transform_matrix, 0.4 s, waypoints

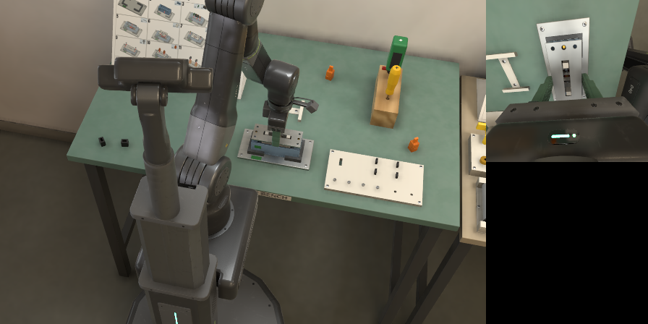R 352 -148 75, 0 -1 -100, -100 1 0, 57. Base. Camera -758 -253 1432, 59 11 -80, 20 -98 2
matrix: -0.007 -1.000 0.002 0.352 -1.000 0.007 -0.009 -0.148 0.009 -0.002 -1.000 0.075; gripper: 0.057
base: 0.000 0.000 0.000

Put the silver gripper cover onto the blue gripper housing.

matrix: -0.007 -1.000 0.001 0.351 -1.000 0.007 -0.009 -0.148 0.009 -0.001 -1.000 0.074; gripper: 0.047
